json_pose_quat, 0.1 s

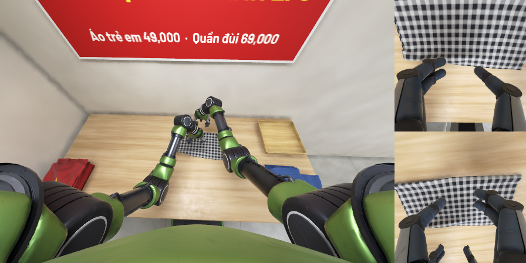R 663 -30 940, 5 -3 -100, -7 -100 2, 49, tips 0 -34 146, 12 33 147, -12 33 147. L 520 10 940, 5 2 -100, -15 -99 -3, 50, tips 0 34 146, 12 -33 147, -12 -33 147. Base. Head 0 57. Camera 105 0 1719, 54 0 -84, 0 -100 0
{"right": {"position": [0.663, -0.030, 0.940], "rotation": [0.013, 0.999, -0.033, 0.027], "gripper": 0.049, "thumb": [0.000, -0.034, 0.146], "index": [0.012, 0.033, 0.147], "middle": [-0.012, 0.033, 0.147]}, "left": {"position": [0.520, 0.010, 0.940], "rotation": [0.012, -0.997, 0.076, -0.025], "gripper": 0.050, "thumb": [0.000, 0.034, 0.146], "index": [0.012, -0.033, 0.147], "middle": [-0.012, -0.033, 0.147]}, "base": [0.000, 0.000, 0.000], "head": [0.000, 1.001]}

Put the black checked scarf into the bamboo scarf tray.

{"right": {"position": [0.660, -0.018, 0.945], "rotation": [0.001, 0.998, -0.055, 0.004], "gripper": 0.050}, "left": {"position": [0.511, -0.001, 0.942], "rotation": [0.002, -0.999, 0.054, 0.001]}}
